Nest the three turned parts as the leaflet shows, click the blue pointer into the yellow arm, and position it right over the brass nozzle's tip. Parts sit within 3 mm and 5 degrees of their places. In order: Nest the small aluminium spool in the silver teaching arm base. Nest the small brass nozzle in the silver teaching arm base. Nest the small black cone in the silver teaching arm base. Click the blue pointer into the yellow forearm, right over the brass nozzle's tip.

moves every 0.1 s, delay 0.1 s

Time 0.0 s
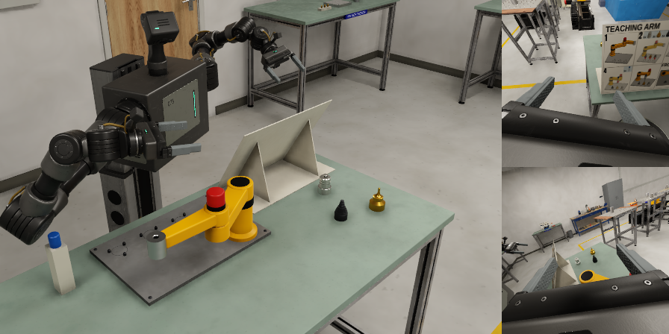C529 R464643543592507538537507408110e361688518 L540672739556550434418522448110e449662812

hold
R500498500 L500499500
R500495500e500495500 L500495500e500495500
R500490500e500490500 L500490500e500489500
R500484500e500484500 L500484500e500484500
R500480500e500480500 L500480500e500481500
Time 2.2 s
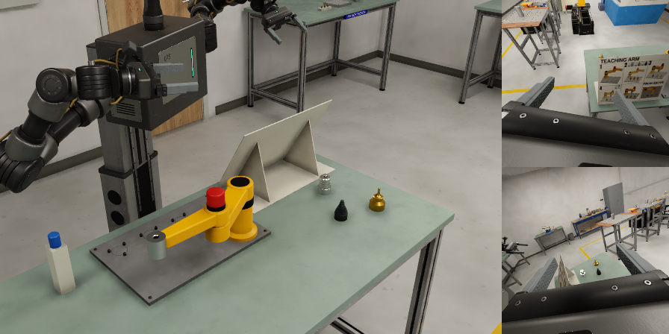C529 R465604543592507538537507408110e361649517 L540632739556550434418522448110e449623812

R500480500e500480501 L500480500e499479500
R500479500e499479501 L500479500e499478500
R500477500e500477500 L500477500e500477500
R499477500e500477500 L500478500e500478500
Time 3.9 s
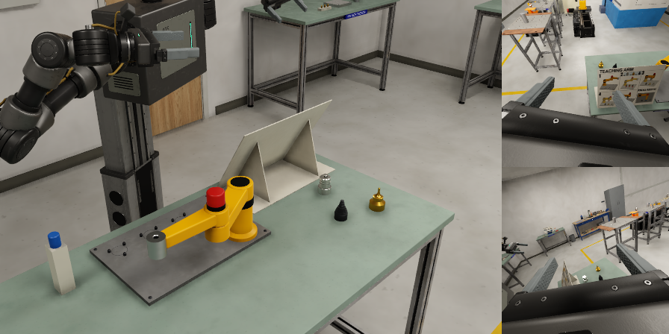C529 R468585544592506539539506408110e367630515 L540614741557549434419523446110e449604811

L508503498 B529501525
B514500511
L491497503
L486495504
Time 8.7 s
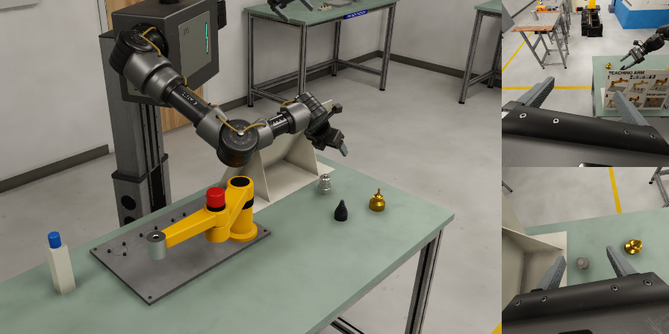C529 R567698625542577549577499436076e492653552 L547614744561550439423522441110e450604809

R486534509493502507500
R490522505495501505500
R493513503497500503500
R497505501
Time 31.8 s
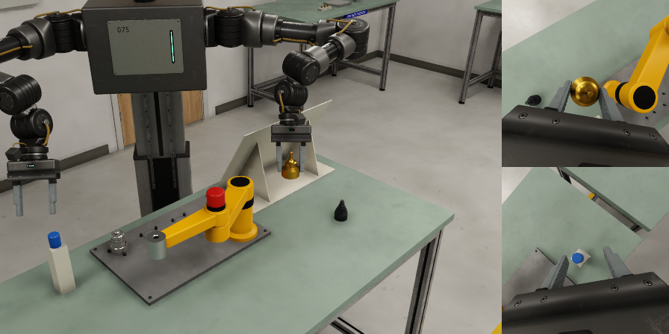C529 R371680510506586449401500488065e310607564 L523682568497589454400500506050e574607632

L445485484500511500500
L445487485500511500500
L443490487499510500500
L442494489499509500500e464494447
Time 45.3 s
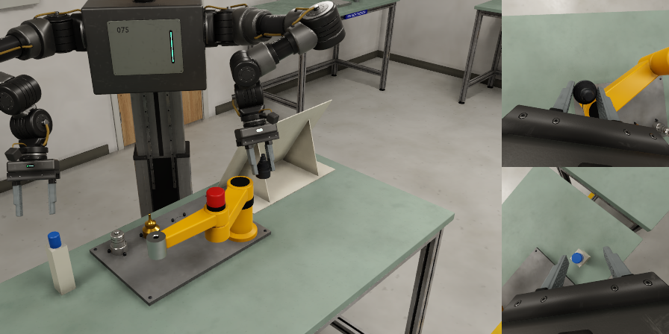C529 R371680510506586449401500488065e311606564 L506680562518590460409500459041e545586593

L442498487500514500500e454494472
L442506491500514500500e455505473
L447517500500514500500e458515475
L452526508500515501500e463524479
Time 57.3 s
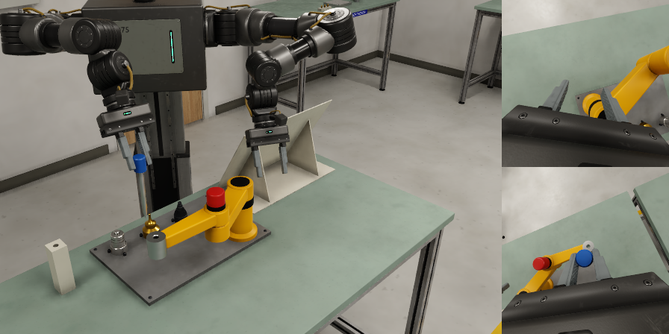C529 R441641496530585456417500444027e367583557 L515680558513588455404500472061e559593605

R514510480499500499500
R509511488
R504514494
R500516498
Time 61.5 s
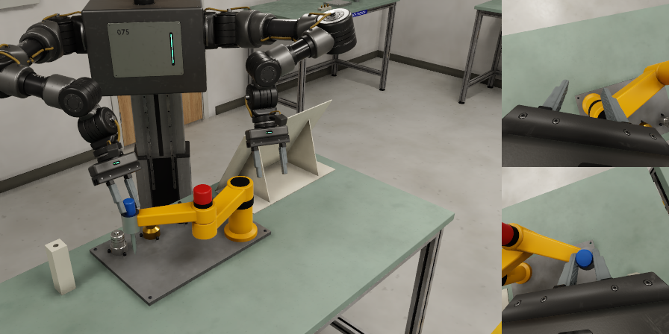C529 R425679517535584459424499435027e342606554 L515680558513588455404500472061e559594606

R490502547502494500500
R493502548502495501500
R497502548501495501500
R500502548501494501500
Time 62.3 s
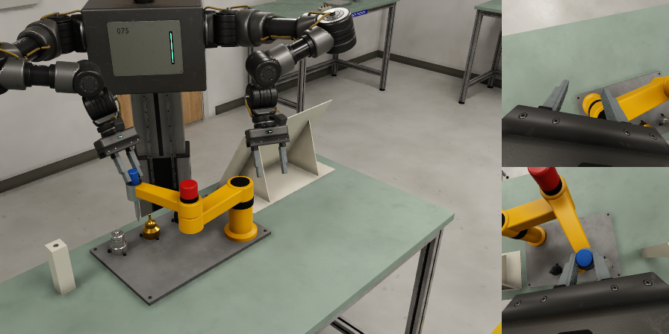C529 R423679554540584464433500426027e342604554 L515680558513588455404500472061e559593605

R511502530501496501500
R510502522501497501500
R507502515
R504502509
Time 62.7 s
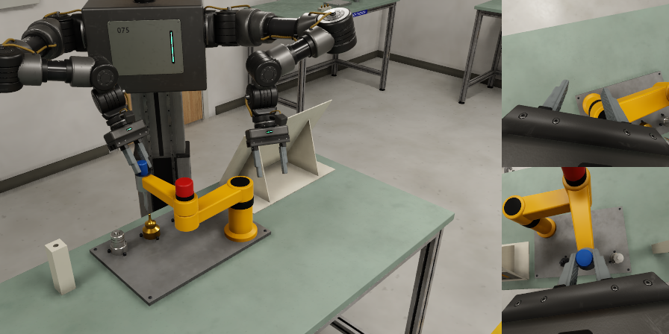C529 R427679563541584465436500423027e350602553 L515680558513588455404500472061e559594605

R502502505501499501500
hold
hold
hold
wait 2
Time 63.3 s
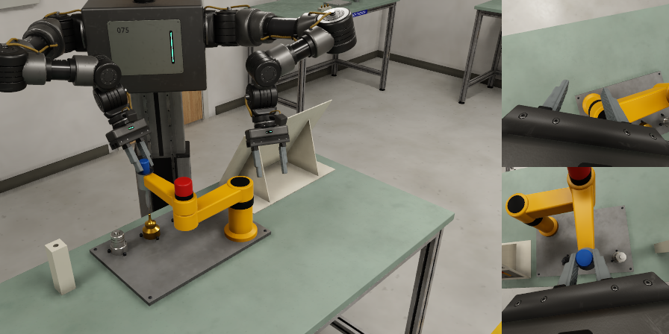C529 R427679564541584466437500423027e352602553 L515680558513588455404500472061e559594605

hold
R500502500
R499502500
R498502499
R497502499
hold
R497502499
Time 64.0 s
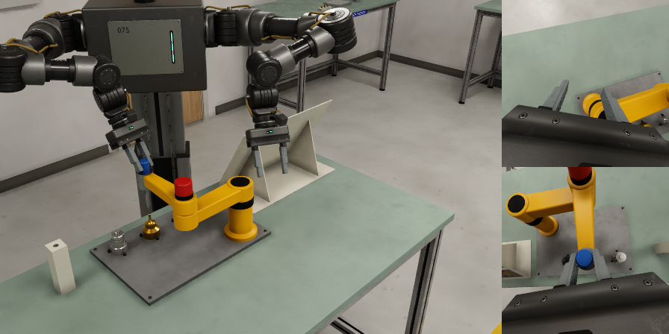C529 R427679564542584466437500422027e351602553 L515680559513588455404500472061e559594605

hold
hold
hold
R498502500501500501528
hold
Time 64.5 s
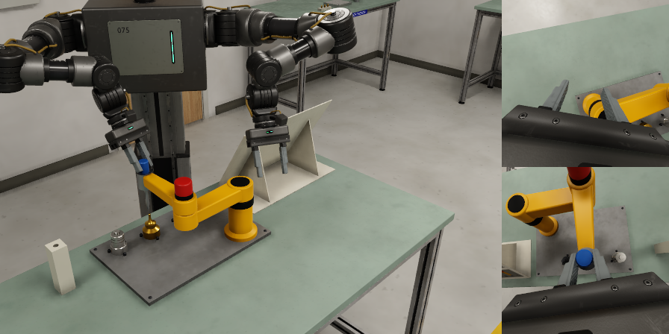C529 R427679564542584466437500422027e351603553 L515680558513588455404500472061e559594605

hold
R500501499
hold
hold
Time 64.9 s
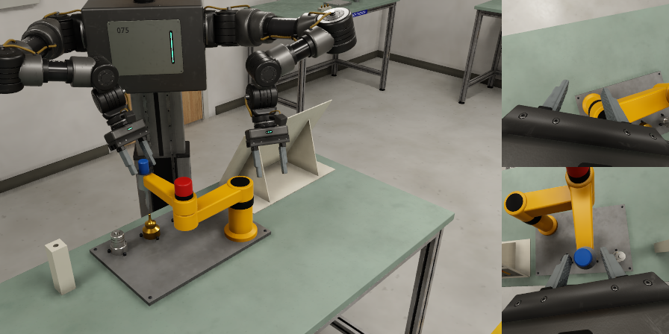C529 R426679564541585467437500422055e350603553 L515680558513588455404500472061e559594605

R500497501
R500491500
R498481501
R496470503
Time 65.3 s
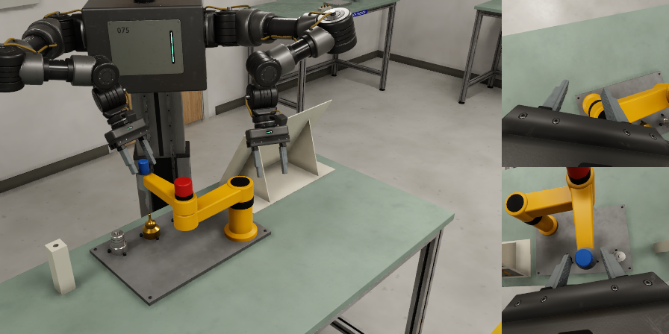C529 R427677564541585467437500422055e351599553 L515680558513588455404500472061e559594605

R493461506e499450507
R489455510e497436513
R487460511500501501500
R489469509
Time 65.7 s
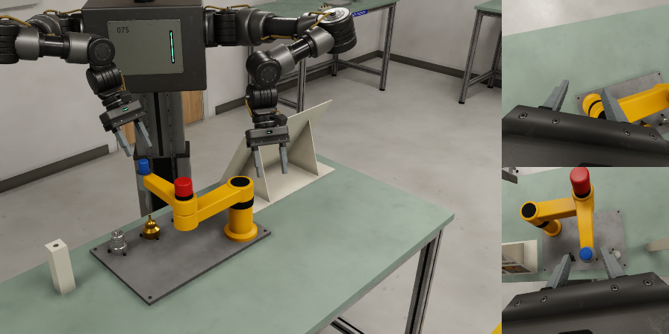C529 R423661567541585466437500422055e349577557 L515680558513588455404500472061e559593605

R493483505
R497493502
hold
hold
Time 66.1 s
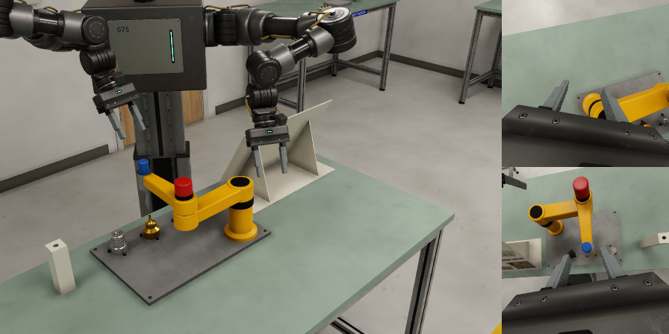C529 R421654569540585466436500423055e348572559 L515680558513588455404500472061e559593605

hold
hold
hold
hold
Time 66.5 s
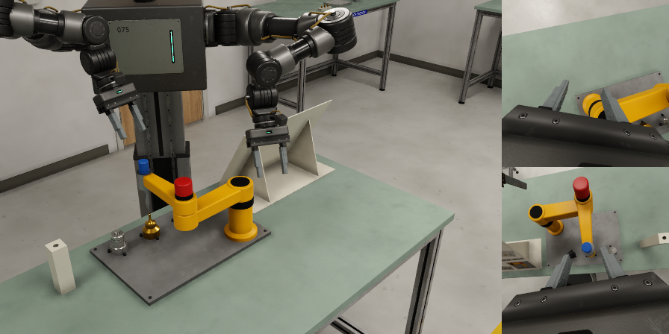C529 R421654569540585466436500423055e348572559 L515680558513588455404500472061e559593605

hold
hold
hold
hold
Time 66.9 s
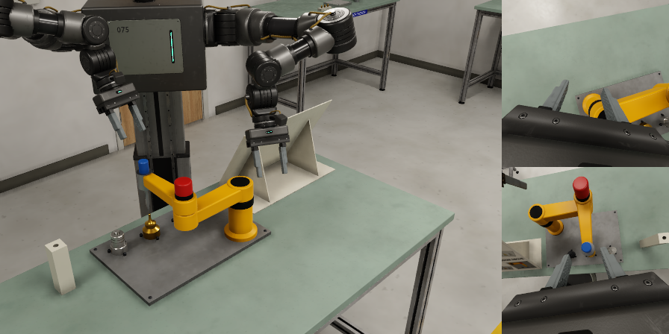C529 R421655569540585466436500423055e348572559 L515680558513588455404500472061e559593605

hold
hold
hold
hold
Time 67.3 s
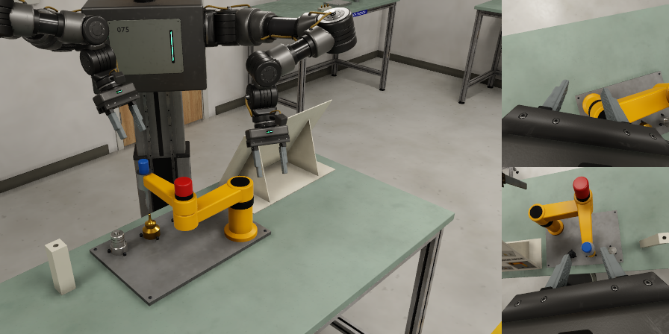C529 R421654569540585466436500423055e348572559 L515680558513588455404500472061e559593605

hold
hold
hold
hold
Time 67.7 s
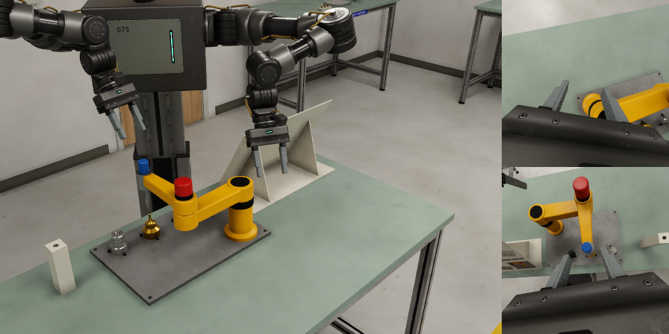C529 R421654569540585466436500423055e348572559 L515680558513588455404500472061e559593605

done
